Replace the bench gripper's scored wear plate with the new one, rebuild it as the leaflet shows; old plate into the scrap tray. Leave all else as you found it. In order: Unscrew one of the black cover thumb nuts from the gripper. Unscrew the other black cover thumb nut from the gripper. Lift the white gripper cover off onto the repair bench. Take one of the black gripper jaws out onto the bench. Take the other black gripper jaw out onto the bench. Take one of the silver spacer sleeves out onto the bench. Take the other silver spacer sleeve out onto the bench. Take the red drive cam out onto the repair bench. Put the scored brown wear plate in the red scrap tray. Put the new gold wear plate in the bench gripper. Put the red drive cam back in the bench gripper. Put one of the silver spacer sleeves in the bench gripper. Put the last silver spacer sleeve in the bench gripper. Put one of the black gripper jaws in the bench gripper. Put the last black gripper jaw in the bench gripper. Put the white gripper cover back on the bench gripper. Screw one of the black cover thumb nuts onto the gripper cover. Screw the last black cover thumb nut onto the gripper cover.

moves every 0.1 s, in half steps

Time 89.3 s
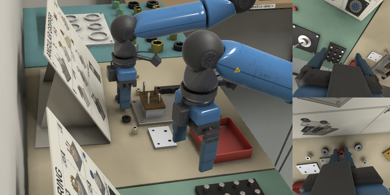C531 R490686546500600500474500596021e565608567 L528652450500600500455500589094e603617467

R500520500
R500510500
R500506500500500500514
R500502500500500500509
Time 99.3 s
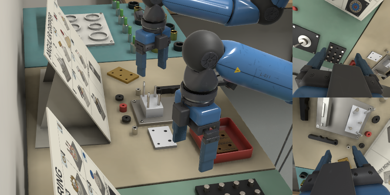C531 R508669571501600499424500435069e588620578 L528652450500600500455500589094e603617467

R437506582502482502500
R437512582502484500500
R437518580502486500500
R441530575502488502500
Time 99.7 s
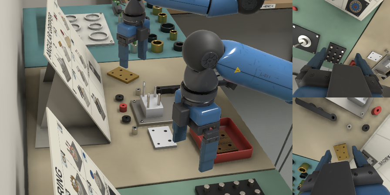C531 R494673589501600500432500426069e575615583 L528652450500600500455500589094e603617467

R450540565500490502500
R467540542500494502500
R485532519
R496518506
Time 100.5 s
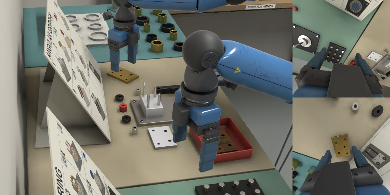C531 R488681597500600500436500423069e566610587 L528652450500600500455500589094e603617467

hold
hold
hold
R500514498
R498528498
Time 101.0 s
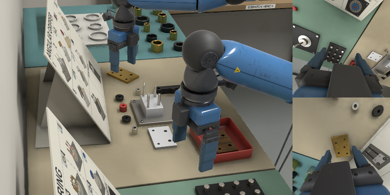C531 R487682597500600500436500423069e566609587 L528652450500600500455500589094e603617467

R498530500
R498526500
R500520500
R502514500
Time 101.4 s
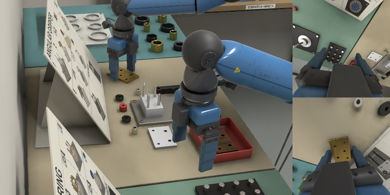C531 R487689597500600500436500423069e564608587 L528652450500600500455500589094e603617467

hold
hold
R500498500500500500460
R500500500500500500460
R500500500500500500460
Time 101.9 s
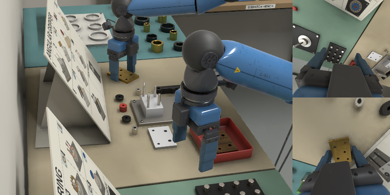C531 R487690597500600500436500423069e563608587 L528652450500600500455500589094e603617467

hold
hold
R500498500500500500460
R500498500500500500490
R500498500500500500490
R500498500500500500490
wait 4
R500496500
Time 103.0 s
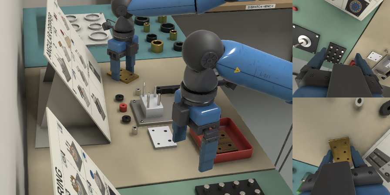C531 R487690597500600500436500423058e563608587 L528652450500600500455500589094e603617467

R500492500
R500486500
R502482498
R507474486500502500500
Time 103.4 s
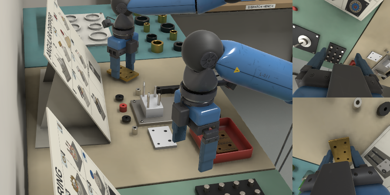C531 R487687596500600500436500423058e564608587 L528652450500600500455500589094e603617467

R514460473500508500500
R521450451500516500500
R530446430500522500500
R535446420500528500500
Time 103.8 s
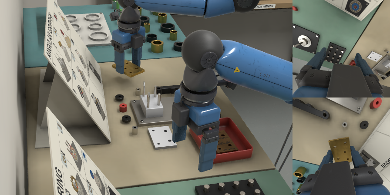C531 R492678586500600500428500431058e572613583 L528652450500600500455500589094e603617467

R535450416500534500500
R535454414500536498500
R535458414500538498500
R537462412498536500500
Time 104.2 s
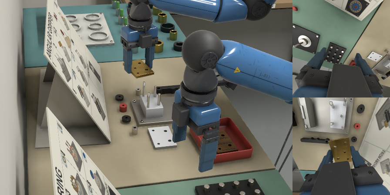C531 R501666565500600501410500456058e579617576 L528652450500600500455500589094e603617467

R539466410498534500500
R537478410500530500500
R535492414500524498500
R526510441498516498500
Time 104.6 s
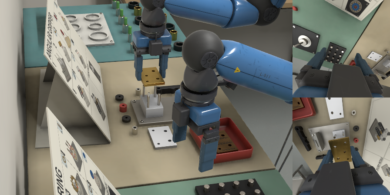C531 R509663546500600500403500475058e583618571 L528652450500600500455500589094e603617467

R512522471498508500500
R505516488500504500500
hold
R500498500
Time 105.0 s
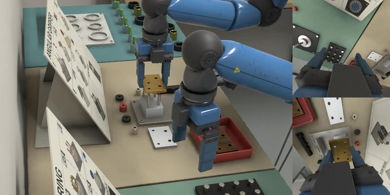C531 R510666544500600500402500478058e585618570 L528652450500600500455500589094e603617467

hold
R500498500
R500500500
R500504502
